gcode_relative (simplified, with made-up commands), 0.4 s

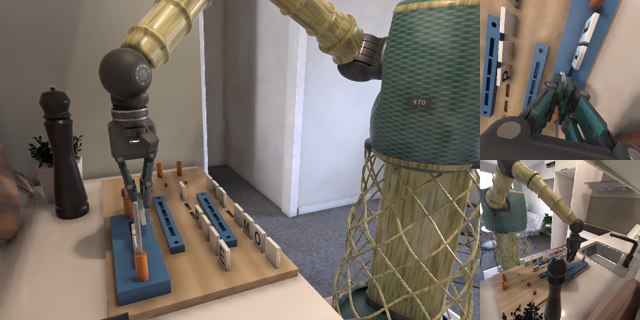R 892 -335 122, -1 0 -100, 88 -48 -1, 7. Base. Camera 1230 187 381, -74 -60 -30, -63 78 0

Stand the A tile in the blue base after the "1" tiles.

G91 G1 X15.2 Y-1.7 Z-14.4 A0.0 B0.0 C0.0 S0.4
